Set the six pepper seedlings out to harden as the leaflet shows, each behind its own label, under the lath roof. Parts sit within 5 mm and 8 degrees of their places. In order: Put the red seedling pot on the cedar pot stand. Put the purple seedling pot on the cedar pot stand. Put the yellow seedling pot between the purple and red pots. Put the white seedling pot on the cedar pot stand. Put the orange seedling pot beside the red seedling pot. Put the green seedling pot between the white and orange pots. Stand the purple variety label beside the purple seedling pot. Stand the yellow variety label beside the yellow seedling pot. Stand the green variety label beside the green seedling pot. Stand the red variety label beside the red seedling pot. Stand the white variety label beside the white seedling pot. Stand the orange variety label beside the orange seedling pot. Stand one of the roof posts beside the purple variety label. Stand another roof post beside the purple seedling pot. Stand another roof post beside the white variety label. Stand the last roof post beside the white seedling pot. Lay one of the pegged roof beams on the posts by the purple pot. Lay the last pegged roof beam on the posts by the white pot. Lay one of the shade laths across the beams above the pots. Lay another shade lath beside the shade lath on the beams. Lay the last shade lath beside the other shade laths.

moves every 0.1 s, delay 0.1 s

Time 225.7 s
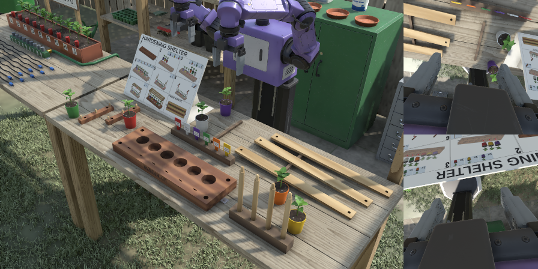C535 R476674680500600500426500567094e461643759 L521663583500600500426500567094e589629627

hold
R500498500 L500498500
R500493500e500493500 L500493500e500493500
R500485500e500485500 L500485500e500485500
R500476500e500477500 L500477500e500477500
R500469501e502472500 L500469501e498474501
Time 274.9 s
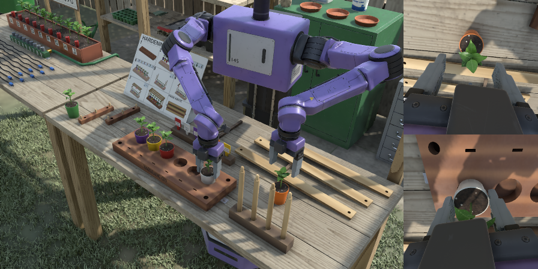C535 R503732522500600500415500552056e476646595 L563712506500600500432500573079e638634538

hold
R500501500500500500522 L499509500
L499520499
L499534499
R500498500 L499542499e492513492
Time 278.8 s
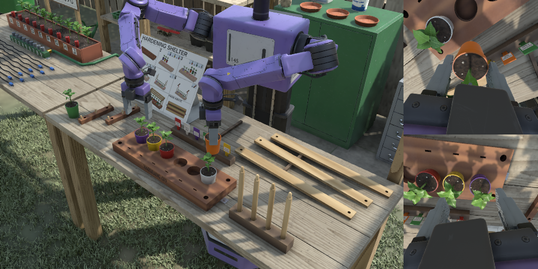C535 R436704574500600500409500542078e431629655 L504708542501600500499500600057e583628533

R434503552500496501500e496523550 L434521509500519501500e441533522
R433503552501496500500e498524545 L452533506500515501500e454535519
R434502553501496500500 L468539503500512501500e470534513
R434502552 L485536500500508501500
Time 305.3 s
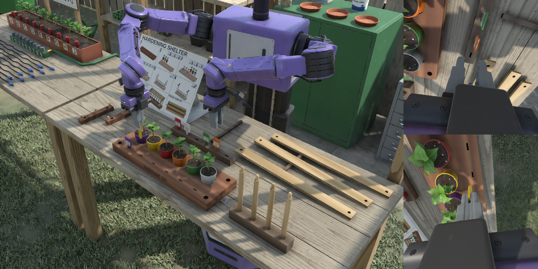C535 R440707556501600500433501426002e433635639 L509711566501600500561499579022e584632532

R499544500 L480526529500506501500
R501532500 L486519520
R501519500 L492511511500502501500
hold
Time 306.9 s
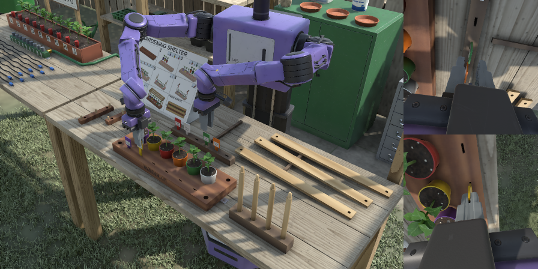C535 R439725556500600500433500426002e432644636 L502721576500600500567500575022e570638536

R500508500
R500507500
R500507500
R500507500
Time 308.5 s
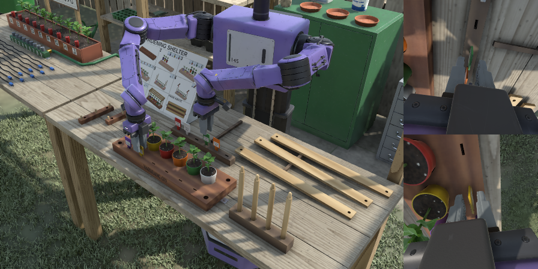C535 R440731556500600500433500426022e432647635 L501727576500600500566500575022e568641536

R500479500 L500511500e499508499
R501480501 L500506500e500505499
R501487500 L500503500e498502501
R500493500 Le500500500
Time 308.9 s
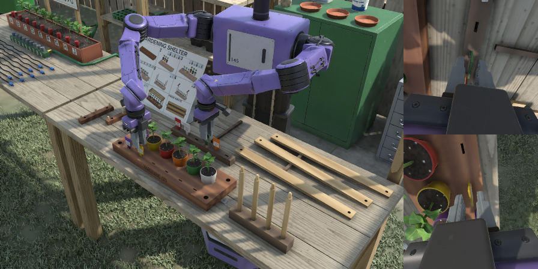C535 R440725556500600500433500426022e432645636 L502732576500600500567500575022e567644536

hold
L500500500500500500478
hold
hold
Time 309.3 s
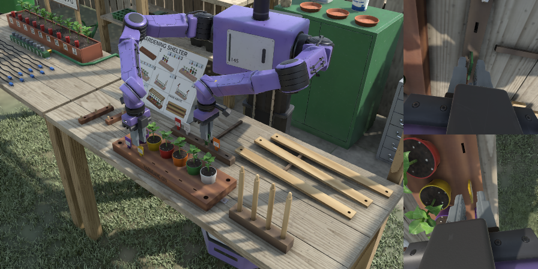C535 R440724556500600500433500426022e432644636 L501732576500600500567500575002e567644536

hold
hold
hold
R500488500 L500490500
R501475501 L500479499
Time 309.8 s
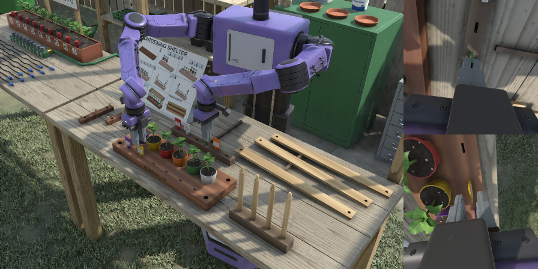C535 R439724556500600500433500426022e432644636 L501732576500600500567500575002e567644536

R504455504 L499465496e508482499
R508443511e499476517 L497456491e510479499
R518441524e497475528 L491448477e513479498
R527451537e495478537 L485444463e513479499
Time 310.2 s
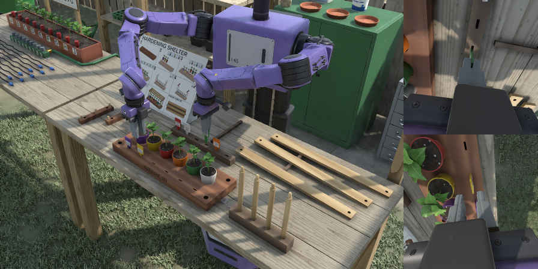C535 R440712557500600499433500426022e432638639 L501723575500600500566500575002e570639535

R536475550e493487543 L479445450e511483500
R541498556e493497543 L476448443e506487501
R543520559e492507541 L474454438e500492503
R542531558e493512536 L472458436e494496505
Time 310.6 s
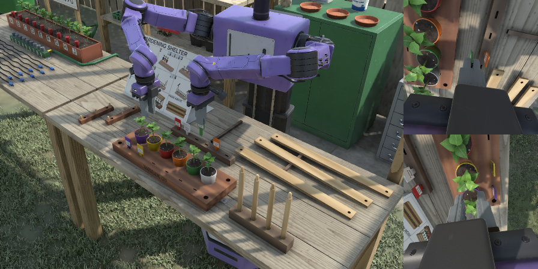C535 R450701571500600499433499426022e430633652 L495705561500600500567500575002e573633535

R541537555e494515531 L471466432e486501507
R539537552e496516527 L471476431e479508508
R535533546e497516522 L472499433e474519509
R529528539 L475524439e471531509
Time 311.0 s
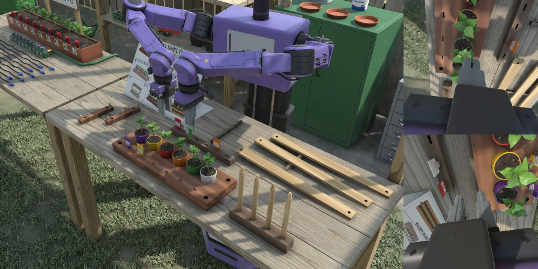C535 R463712589499600499433499426022e428637663 L486692539500600501567499575002e570633537

R522521530 L481549454
R516515521 L488564470
R509509512 L494567485
R505504506 L498560494
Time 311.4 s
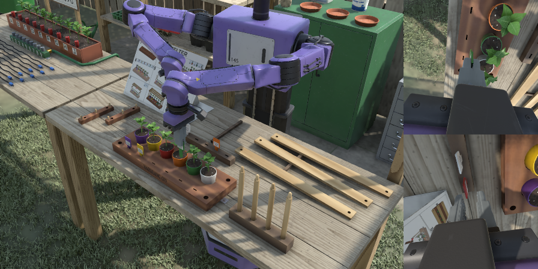C535 R471720601500600499433499426022e427641668 L479703523501600501567499575002e561643540

L499547499
L500534501
L500520501
hold
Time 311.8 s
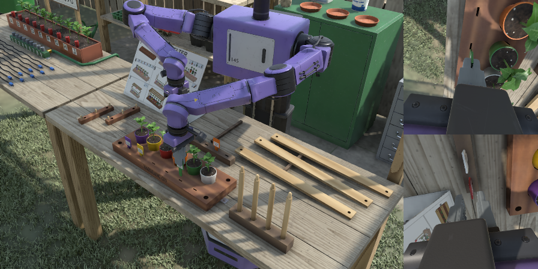C535 R473721602500600500433500426022e427642669 L479721521500600500567500575002e559651540

hold
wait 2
L500500500
L499501500
L499503500e498506500
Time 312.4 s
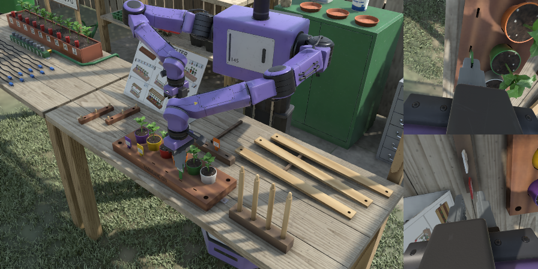C535 R473721602500600500433500426022e427642669 L479723521500600500567500575002e559652540

L499505501
L500507501
L500507500
L500507500
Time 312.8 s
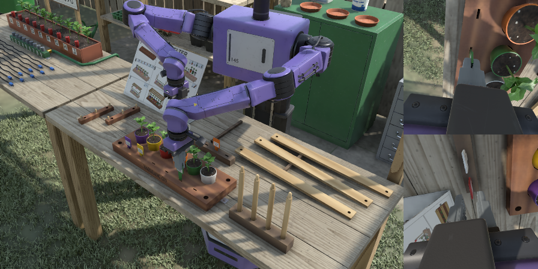C535 R473721602500600500433500426022e427642669 L478724521500600500567500575002e559654541

L500507500
L500508500
L500508500
L500508500
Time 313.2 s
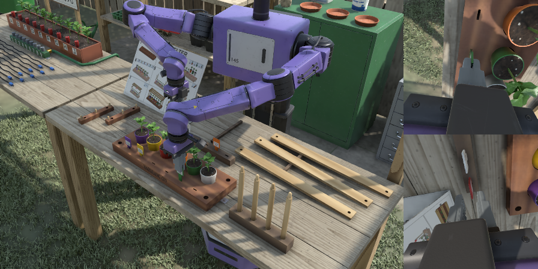C535 R473721602500600500433500426022e427642669 L478727521500600500566500575002e558655541

L500507500
L500507500
L500507500
L501506500
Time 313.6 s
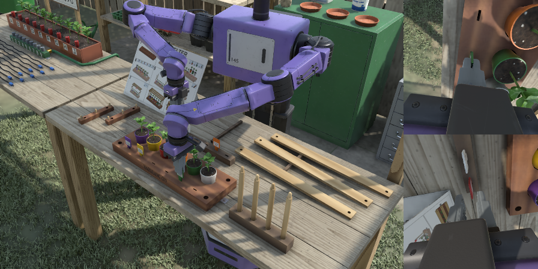C535 R473721602500600500433500426022e427642669 L478729521500600500567500575002e558657541

hold
hold
L500500500
hold
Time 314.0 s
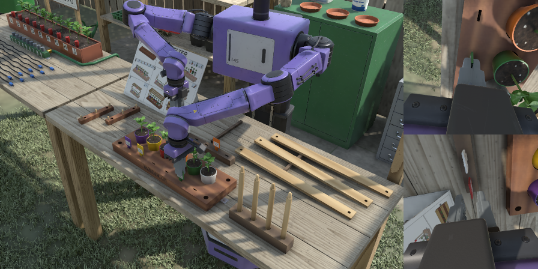C535 R473721602500600500433500426022e427642669 L479731521500600500567500575002e558657541

hold
R500508500 L500500500500500500520
R499516500
R499523501
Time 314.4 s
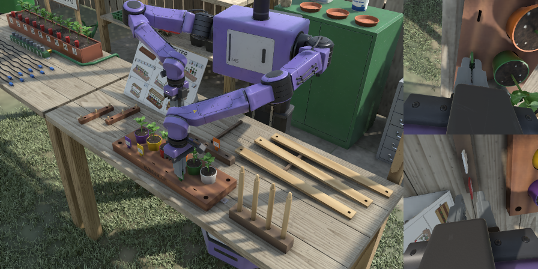C535 R473722602500600500433500426022e427642669 L478731521500600500567500575021e558657542

R500525500 L500499500
R500522501 L500492500
R501518500 L500484500
R500511500 L501479500
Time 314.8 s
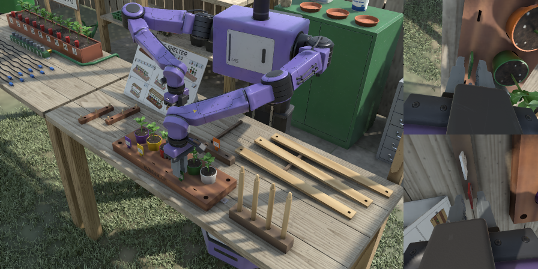C535 R472729602500600500433500426022e426644666 L478730521500600500567500575022e558657541

R500507500 L501480500
R500503500 L500486500
hold
L500498500
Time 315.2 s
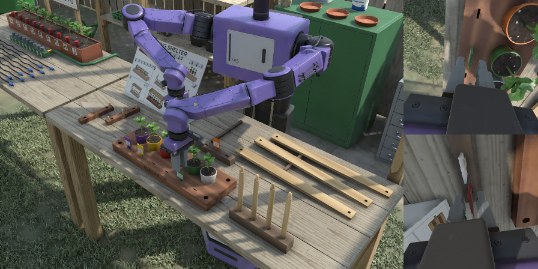C535 R472732602500600500433500426022e426645665 L479724521500600500566500575022e559653541

R500500500500500500478
hold
hold
hold
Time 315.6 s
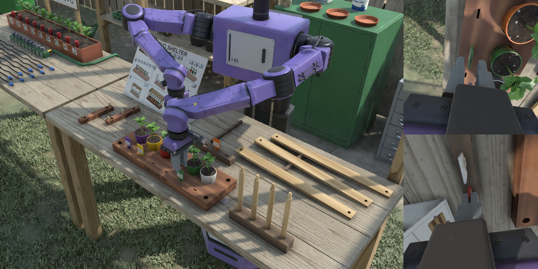C535 R472732602500600500433500426002e426645665 L479724521500600500567500575022e559653541

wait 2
R500490500 L501489500
R500478500 L503477500e506490496
R499461496 L511458500e516478490
R498449492 L521447501e527470485
